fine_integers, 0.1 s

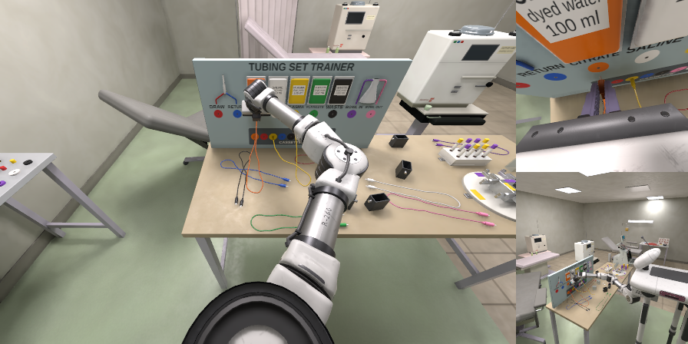R 1009 7 210, 67 1 -74, 1 -100 0, 11. Base. Head 0 45. Camera 251 0 625, 71 0 -71, 0 -100 0
100919,713,20959,-29279,-137,-11269,1095,0,0,0,7,7862

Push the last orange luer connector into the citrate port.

101114,754,20873,-29288,-131,-11252,0,3,0,0,33,7858
